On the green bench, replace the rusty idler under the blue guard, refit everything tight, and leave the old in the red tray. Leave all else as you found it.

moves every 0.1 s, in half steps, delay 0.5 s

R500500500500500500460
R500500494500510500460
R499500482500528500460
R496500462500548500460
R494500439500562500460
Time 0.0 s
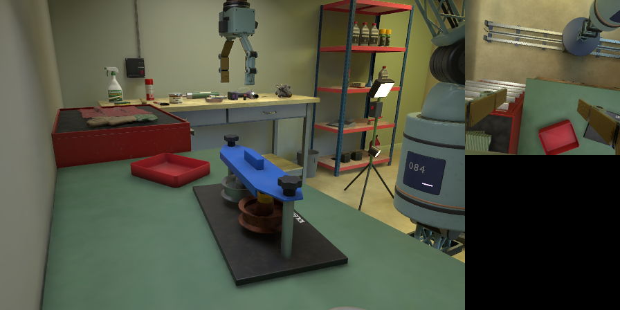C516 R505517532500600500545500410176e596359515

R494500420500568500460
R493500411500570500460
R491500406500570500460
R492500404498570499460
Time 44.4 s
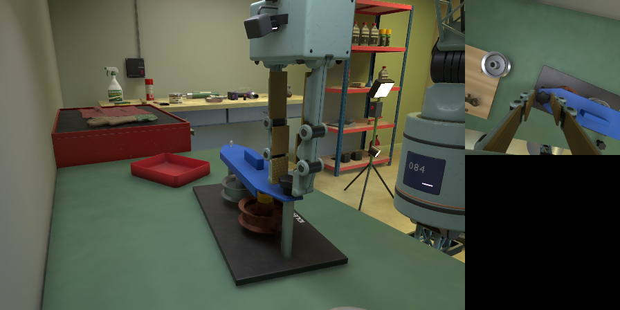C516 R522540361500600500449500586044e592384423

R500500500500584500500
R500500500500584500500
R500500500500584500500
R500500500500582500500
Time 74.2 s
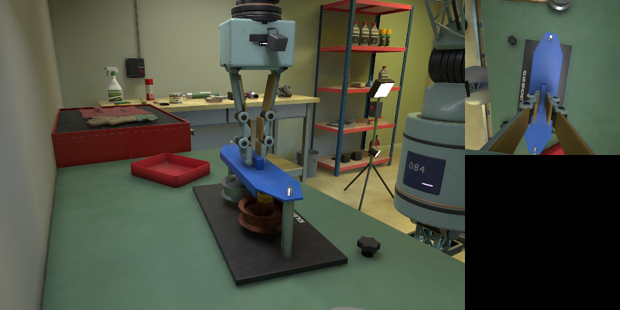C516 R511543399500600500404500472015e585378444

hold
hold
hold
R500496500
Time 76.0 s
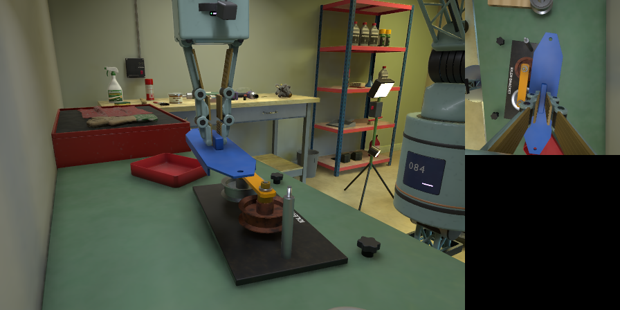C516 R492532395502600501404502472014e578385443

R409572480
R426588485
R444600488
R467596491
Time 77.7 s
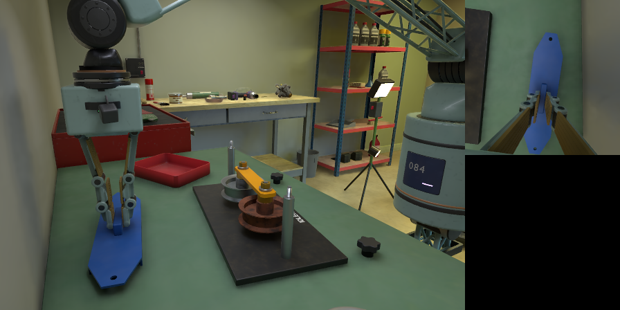C516 R446569385500600500404500472014e543439433

R500498500
R500494500
R500486500
R500474500
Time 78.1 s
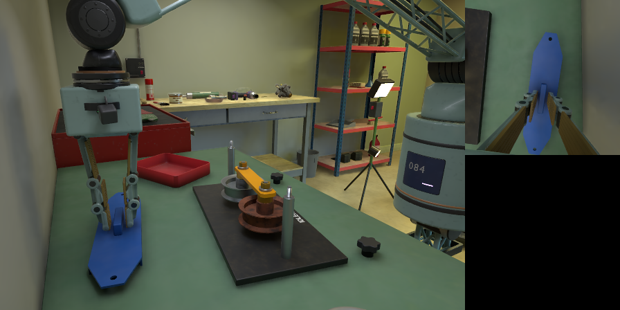C516 R445569385500600500404500472031e543439433

R502460501500500500497
R511442500500504500500
R523430501500510500500
R550426499500514500500
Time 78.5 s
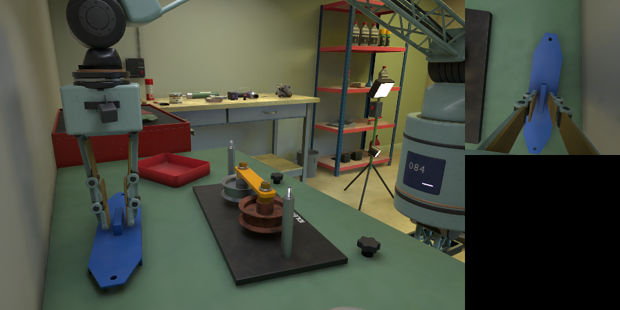C516 R445569385500600500404500472031e543439433

R576430499501518498500
R596444498501520498500
R604458499502522496500
R609472497502520496500
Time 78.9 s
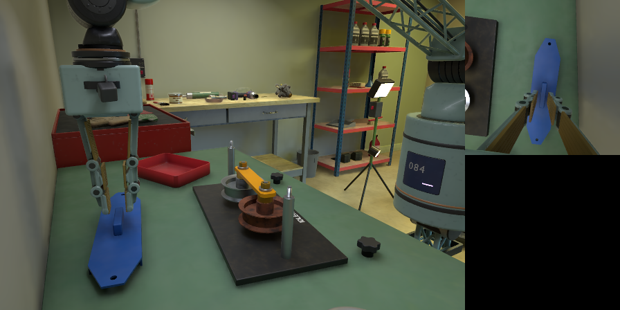C516 R447559385500600500403499474028e545434434

R612478496502520496500
R613484499502520496500
R613490499502520494500
R613496499502520494500
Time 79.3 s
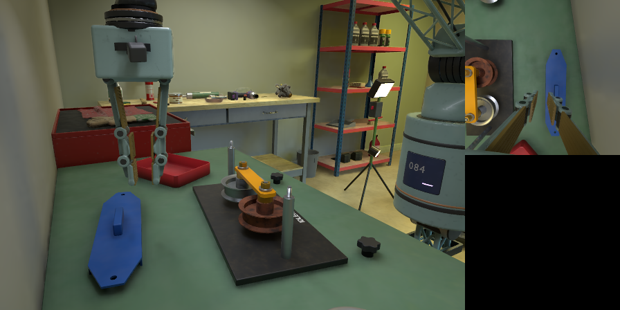C516 R463546385498600499401498487028e556413435

R611500498502522494500
R607502498502520496500
R594508497500520496500
R567512499500516494500
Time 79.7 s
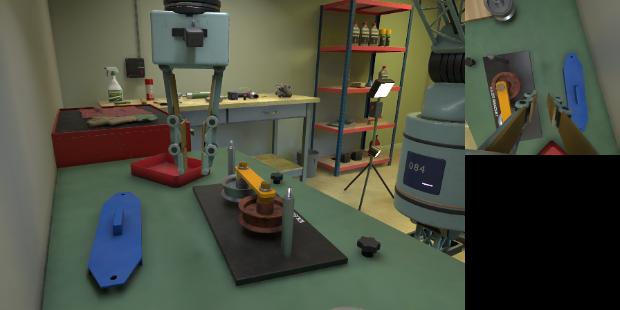C516 R483542384498600499400498500028e571395436

R537516500502512494500
R512512498
R504506500
hold
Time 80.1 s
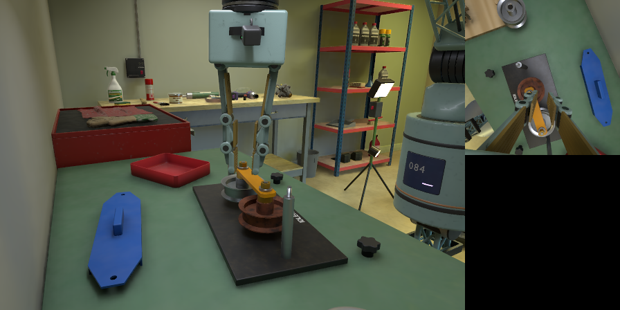C516 R508542383498600500401498517028e584383435

hold
R500510500
R500520500
R500526500
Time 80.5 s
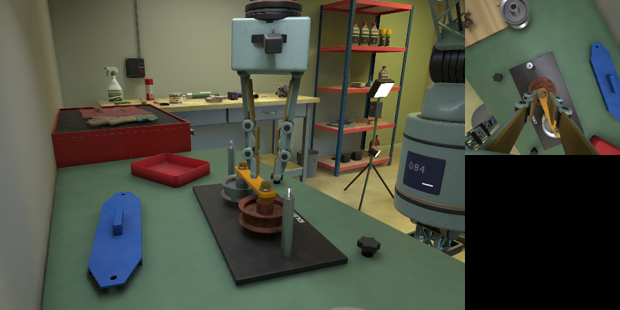C516 R516544383499600500403499524028e588381434

R500522500
R500512500
R500506500
hold
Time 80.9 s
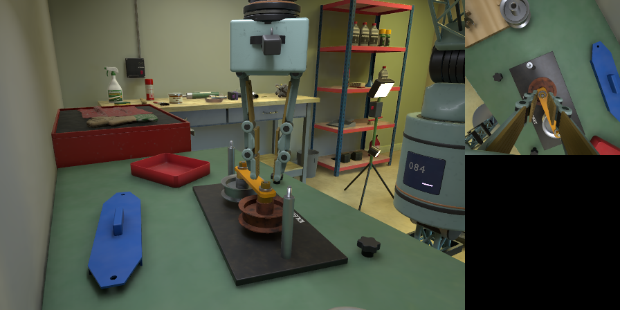C516 R516545383500600500403500524028e587381434

R500500500498500499472
hold
R500498500500500500500
hold
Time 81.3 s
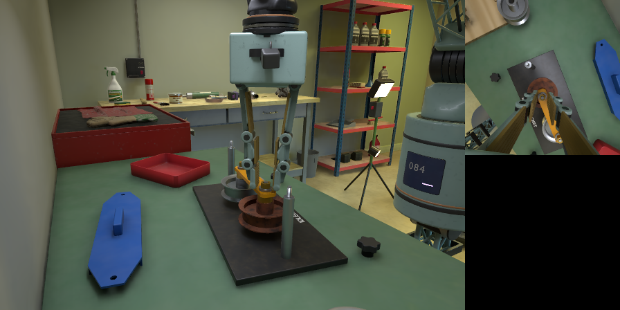C516 R516549383500600501403500524028e585383433

hold
hold
hold
hold
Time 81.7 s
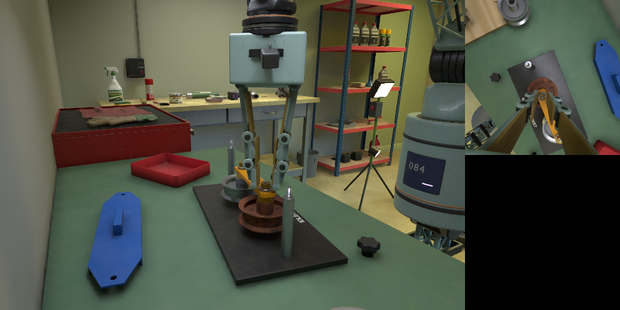C516 R516549383500600500403500524019e585383433

R500500500500482500500
R500500500500450500500
R500500500500424500500
R500500500500416500500
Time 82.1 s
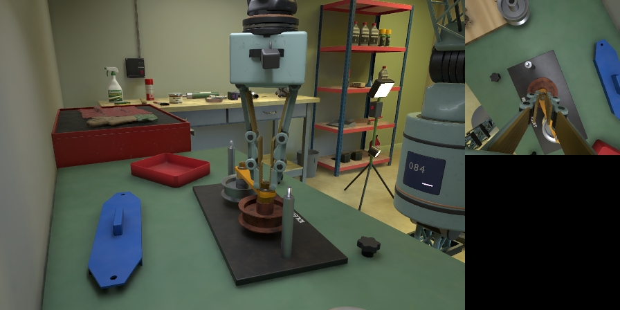C516 R516549383500600500403500524015e585383433

R500500500500416500500
R500500500500416500500
R502500501500416500500
R502500501500416500500
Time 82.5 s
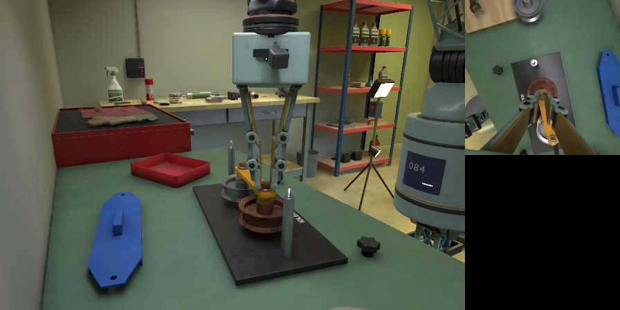C516 R516549383500600500400500501015e585383433

R502500501500416500500
R502500501500416500500
R502500501500416500500
R502500501500414500500
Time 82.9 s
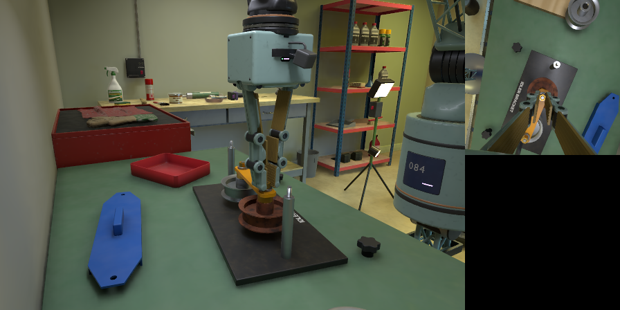C516 R516549383500600500418500443015e585383433

R502500501500416500500
R502500501500416500500
R502500501500416500500
R502500501500416500500
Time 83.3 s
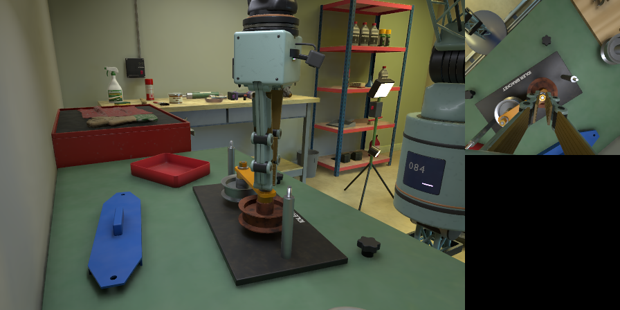C516 R515549383500600500466500406015e585383433

R502500501501416498500
R502500501501416498500
R502500501500416500500
R502500501500416500500
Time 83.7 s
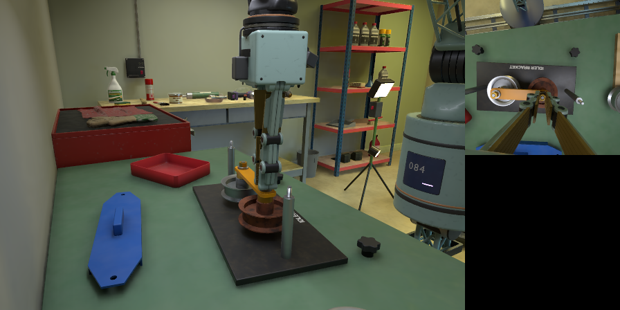C516 R515549383500600500527500404015e586383433

R501500503500416500500
R501500503500416500500
R501500503500416500500
R502500501500416500500
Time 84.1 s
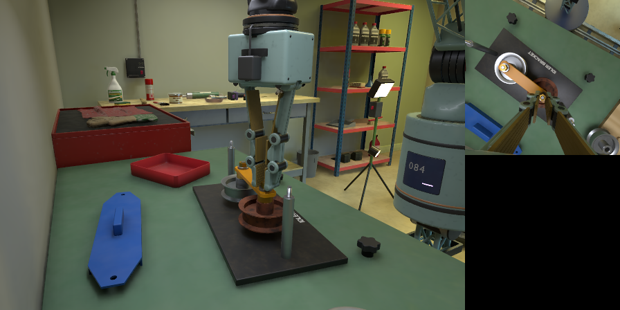C516 R516549383500600500577500436015e585383433

R502500501502416501500
R501500503502416501500
R501500503500414500500
R499500502500416500500
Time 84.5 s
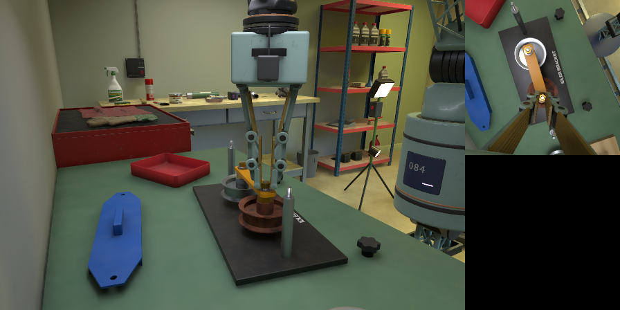C516 R516549383500600499600500493015e585383433

R499500502500416500500
R499500502500416500500
R500500500500416500500
R500500500500416500500
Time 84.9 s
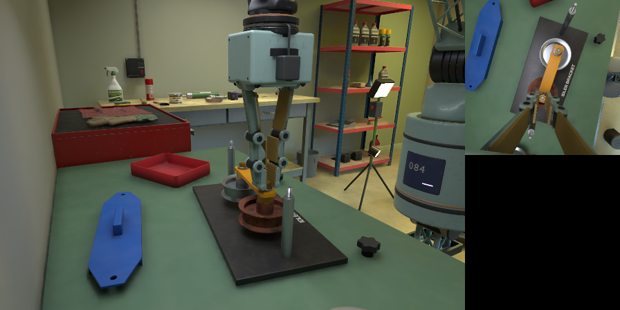C516 R516549383500600500586500552015e585383433

R500500500500416500500
R499500502500416500500
R499500502500416500500
R500500500500434500500
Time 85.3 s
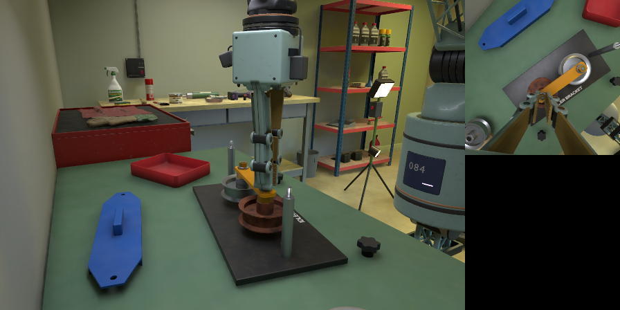C516 R516549383500600500540500592015e585383433

R500500500500468500500
R500500500500492500500
hold
hold
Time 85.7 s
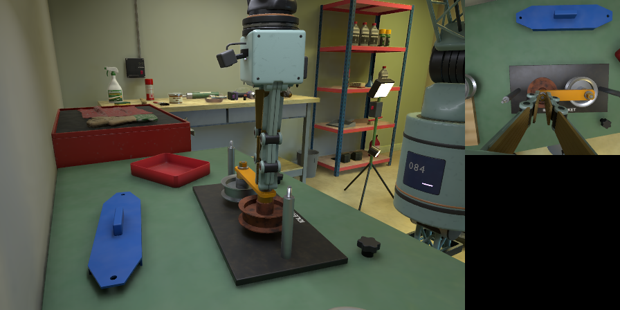C516 R516549383500600500488500599015e585383433

R500500500500500500511
hold
hold
hold
R500500500500518500500
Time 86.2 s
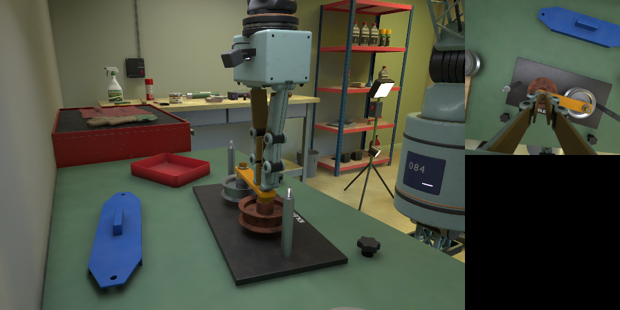C516 R516549383500600500459500591015e585383433

R500500500500552500500
R500500500500576500500
R500500500500584500500
R500500500500584500500
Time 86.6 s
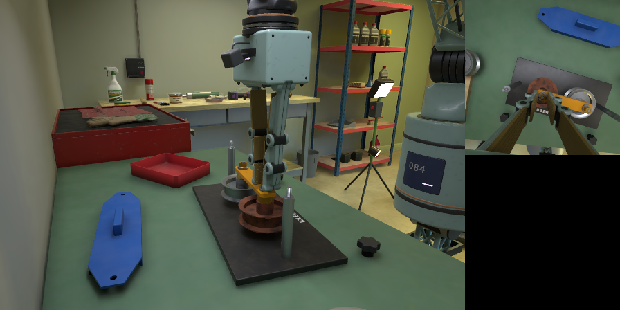C516 R516549383500600500459500591026e585383433

R500500500500586500500
R500500500500586500500
R500500500500584500500
R500500500500584500500
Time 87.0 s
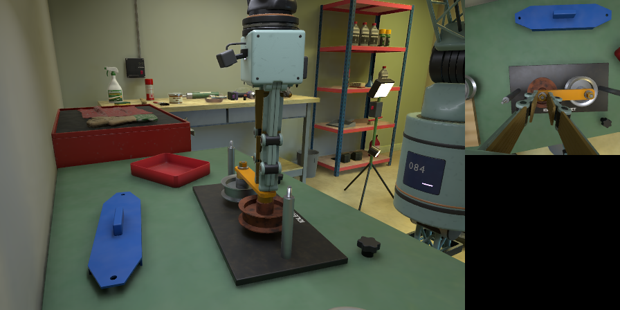C516 R516549383500600500489500599026e585383433

R500500500500586500500
R500498500500586500500
R500500500500584500500
R500500500500584500500
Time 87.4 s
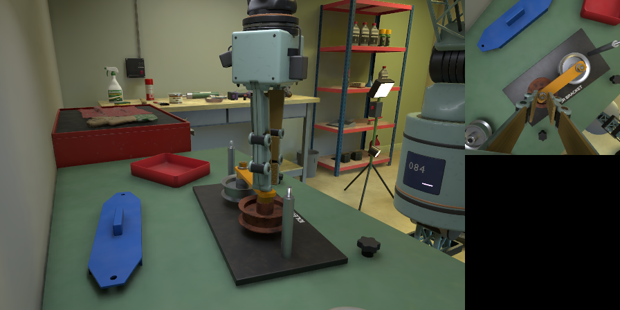C516 R516549383500600500549500587026e585383433

R500500500500584500500
R500500500500584500500
R500500500500584500500
R500500500501584498500
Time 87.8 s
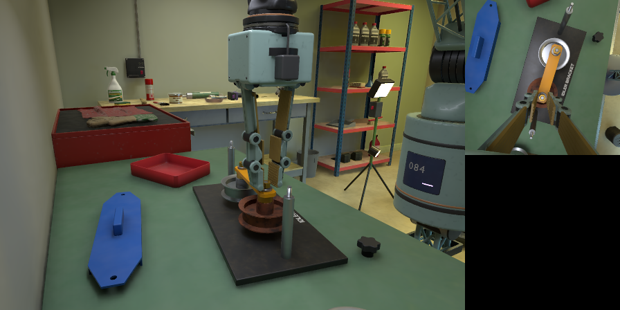C516 R516549383500600500594500535026e585383433

R500500500500586500500
R500500500500586500500
R500500500500584500500
R498500499500584500500
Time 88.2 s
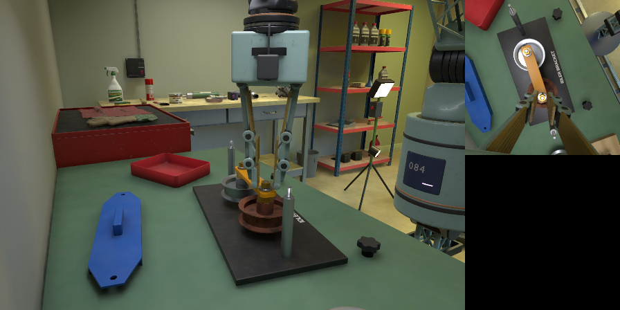C516 R516549383500600500597500475026e586383433

R500500500500584500500
R502500501500584500500
R500500500500584500500
R500500500500586500500
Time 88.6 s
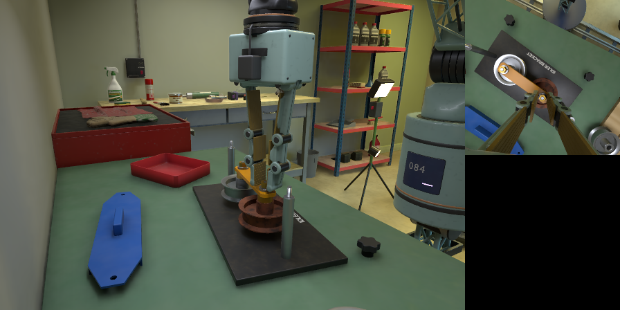C516 R516549383500600500570500428026e586383433

R500500500500586500500
R500500500500584500500
R500500500500584500500
R500500500500584500500
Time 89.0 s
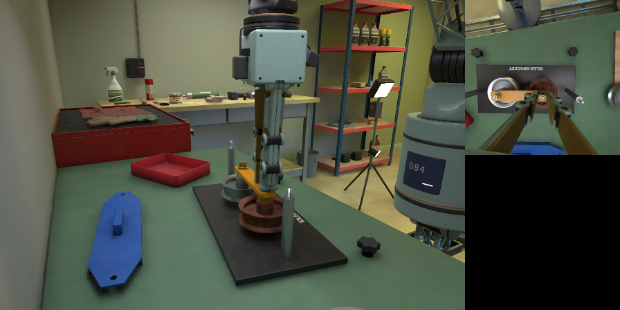C516 R516549384500600500508500400026e586383433

R500500500500584500500
R500500500500584500500
R500500500500584500500
R500500500500586500500
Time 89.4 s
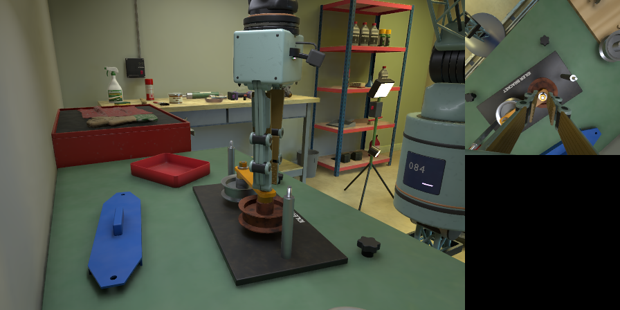C516 R516549383500600500448500414026e586383433

R500500500500584500500
R500500500500560500500
R500498500500526500500
R500500500
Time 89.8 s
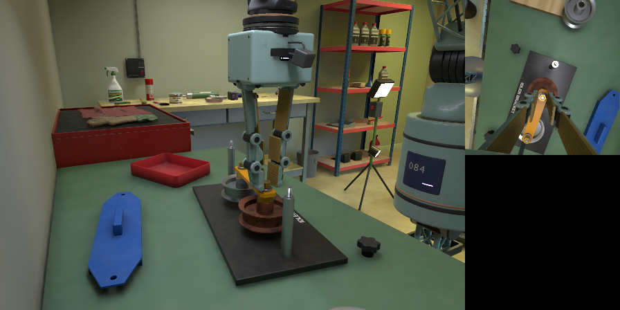C516 R516549383500600500408500460026e585383433

R500502500500500500474
hold
hold
hold
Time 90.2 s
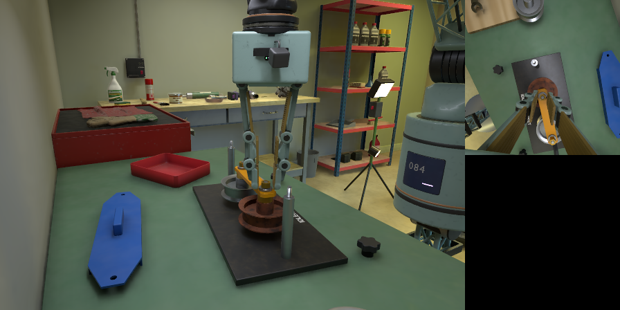C516 R516549383500600500400500509026e585383433

hold
hold
R500500500500498500500
R500500500500474500500
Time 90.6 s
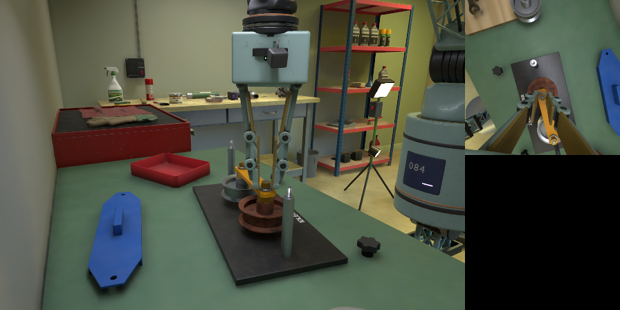C516 R516549383500600500401500510017e585383433

R500498500500442500500
R500498500500422500500
R500498500500416500500
R500498500500416500500
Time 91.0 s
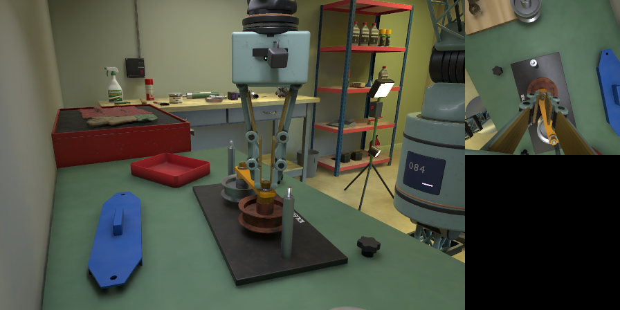C516 R516549383500600500400500510015e585383433

R502498501500416500500
R502498501500416500500
R502498501500414500500
R502498501500414500500
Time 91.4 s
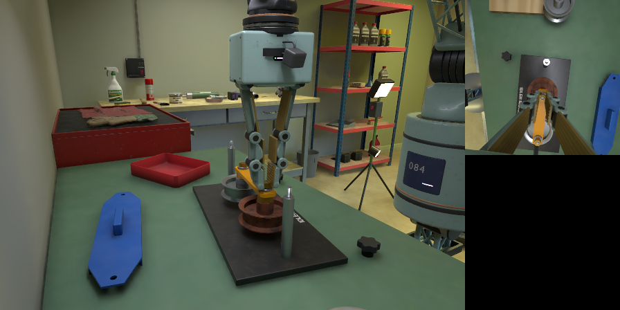C516 R516549383500600500405500468015e585383433

R502498501500416500500
R502498501500416500500
R502498501500416500500
R502498501500414500500
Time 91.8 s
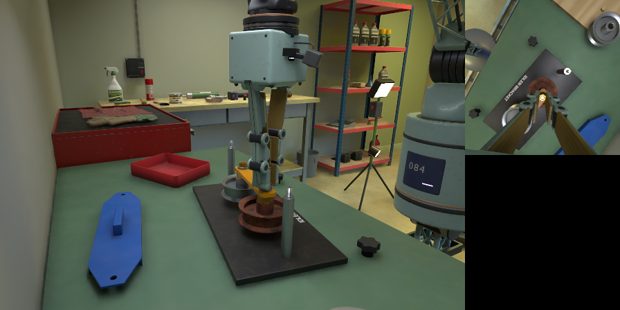C516 R516549383500600500442500419015e586383433

R502498501501416498500
R502498501501416498500
R502498501500416500500
R502498501500414500500
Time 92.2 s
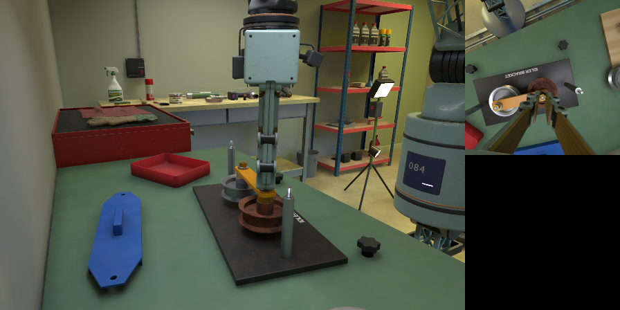C516 R515549383499600500500500400015e586383433

R502498501500414500500
R502498501500414500500
R502498501500416500500
R501498503500416500500
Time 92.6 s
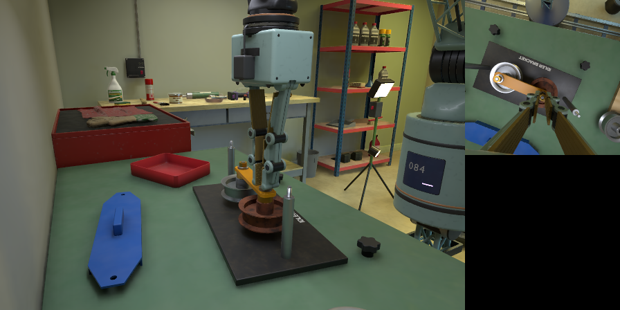C516 R516549383500600500558500418015e586383433

R501498503500416500500
R501498503500416500500
R502498501500416500500
R502498501500414500500
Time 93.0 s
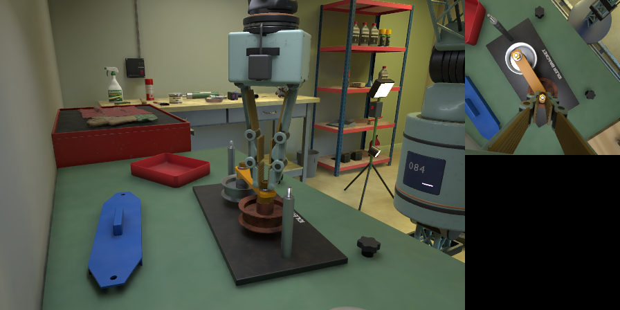C516 R516549383500600500595500468015e586383433

R499498502502416501500
R499498502502416501500
R499498502500416500500
R499498502500414500500
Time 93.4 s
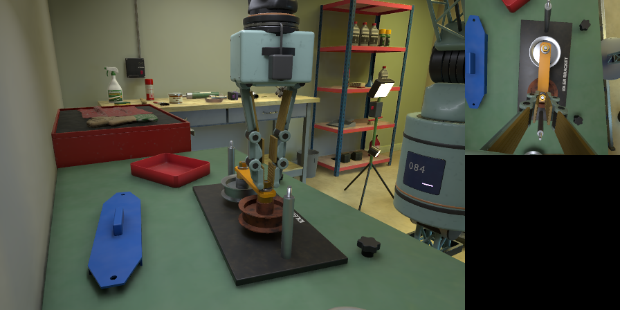C516 R516549383500600499596500528015e586383433

R499498502502414501500
R500498500502414501500
R500498500500416500500
R500498500500416500500
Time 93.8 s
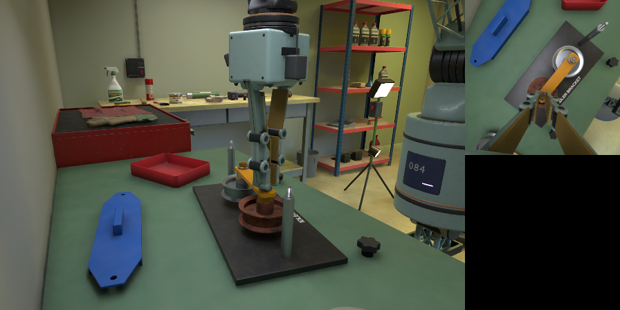C516 R516549383500600500562500578015e586383433

R499498502500420500500
R500500500500446500500
R500500500500478500500
hold
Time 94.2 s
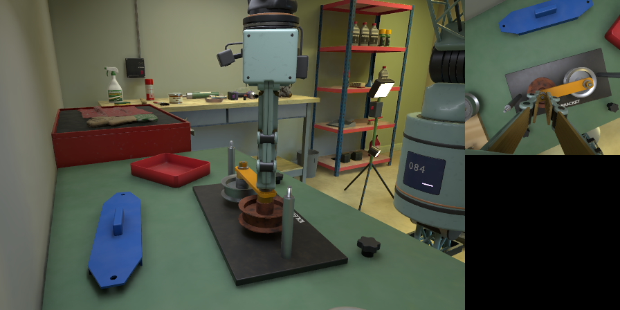C516 R516549383500600500504500600015e586383433

hold
R500500500500500500511
hold
hold
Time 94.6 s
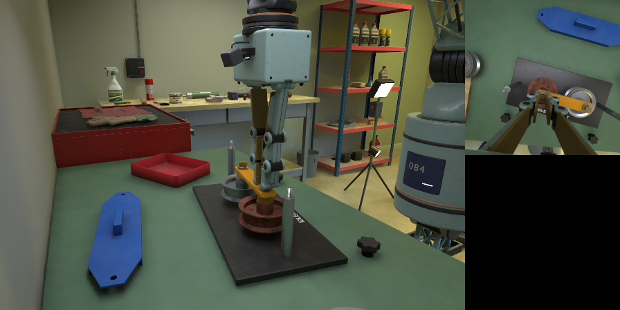C516 R516549383500600500459500591015e585383433

hold
R500500500500504500500
R500500500500532500500
R500500500500564500500
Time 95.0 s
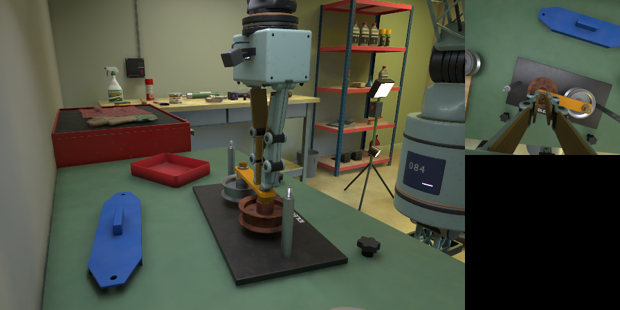C516 R516549383500600500458500591019e585383433

R500500500500582500500
R500498500500586500500
R500500500500584500500
R500500500502584501500
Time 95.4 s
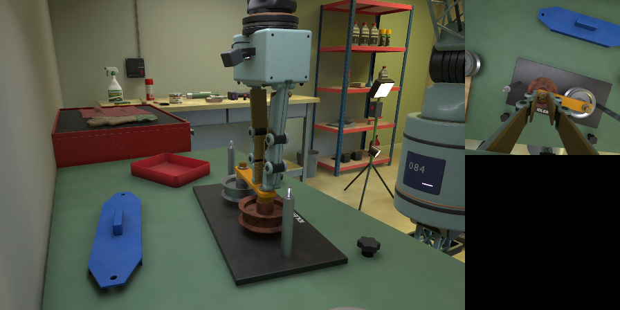C516 R516549383500600500461500592026e585383433

R500500500502584501500
R500500500500586500500
R500500500500586500500
R500500500500584500500
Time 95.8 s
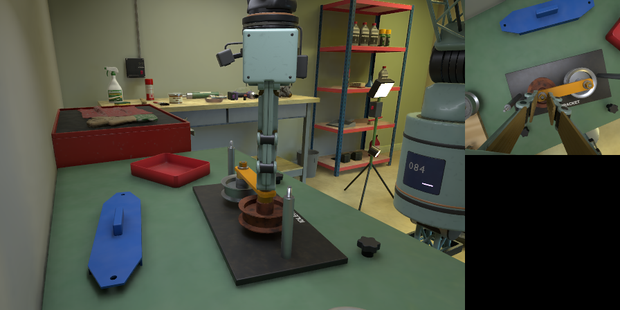C516 R516549383500600500511500599026e585383433

R500500500500584500500
R500500500500584500500
R500500500500584500500
R500500500500584500500
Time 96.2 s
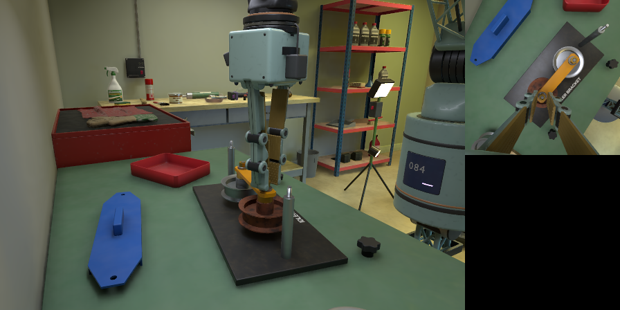C516 R516549383500600500572500569026e586383433

R500500500500586500500
R500500500500586500500
R500500500500584500500
R500498500500584500500
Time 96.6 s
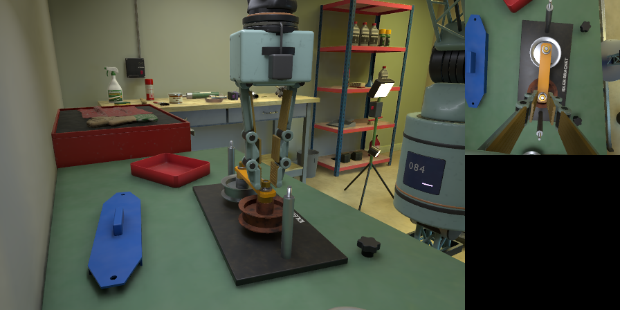C516 R516549383500600500599500515026e586383433

R500500500500584500500
R500500500500586500500
R500500500500584500500
R500500500500584500500
